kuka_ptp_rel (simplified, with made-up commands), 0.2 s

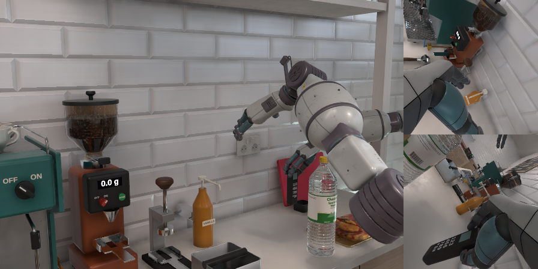R joints 143 25 -118 81 -17 36 92, 836 89 223, 39 32 -86, -20 95 26, 46, tips 21 24 153, 29 91 155, 6 90 154. L joints 40 105 25 108 91 -80 122, 610 520 501, 70 -48 -52, -31 -87 39, 119, tips 21 13 152, 30 -130 154, 6 -130 154. Torso joints 459. Camera -351 1409 668, 81 -57 -15, -57 -82 -1

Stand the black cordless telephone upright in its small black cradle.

R: PTP_REL {A1 -1.08, A2 3.05, A3 0.47, A4 -1.44, A5 -0.34, A6 2.74, A7 -2.12}
R: GRIP(31.7)
